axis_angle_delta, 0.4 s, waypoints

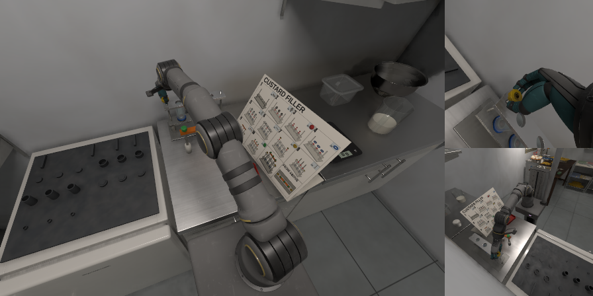R 708 143 195, 9 3 -100, 98 19 9, 25, tips 13 21 104, 19 58 105, 5 59 105. Base. Head -19 52. Camera 11 134 690, 59 -21 -78, -33 -94 0

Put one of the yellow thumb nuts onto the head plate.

position: 0.0 0.0 -0.9; rotation: -0.26 0.97 0.03 0.3; gripper: 2.9; thumb: 0.0 -0.3 0.0; index: 0.0 0.3 0.0; middle: 0.0 0.3 0.0
base: 0.0 0.0 0.0
